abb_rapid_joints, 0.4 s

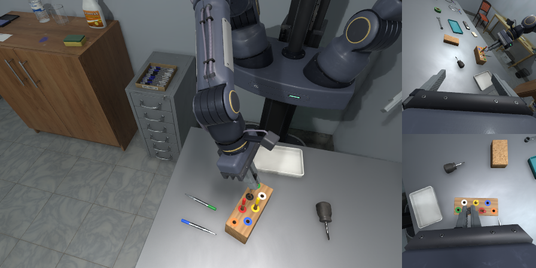R joints -16 59 0 67 9 51 102, 588 44 132, 2 46 -89, 100 -4 0, 7. L joints 45 2 -11 134 68 55 59, 352 321 220, 73 -45 -51, -30 -88 36, 110. Torso joints 519. Camera 888 75 632, -57 -32 -75, -45 89 -3
T_ROB_R: MoveAbsJ [-16.1,59.1,-0.5,66.8,8.8,51.2,102.4], vmax, fine, tool0;
T_ROB_R: g_MoveTo 6.9;
T_ROB_L: MoveAbsJ [45.3,1.7,-11.5,133.7,68.2,54.7,59.4], vmax, fine, tool0;
T_ROB_L: g_MoveTo 110.0;
Set_torso [518.9];

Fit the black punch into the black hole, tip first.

T_ROB_R: MoveAbsJ [-15.2,61.3,-0.3,67.3,9.1,48.7,101.1], vmax, fine, tool0;
T_ROB_R: g_MoveTo 0.0;
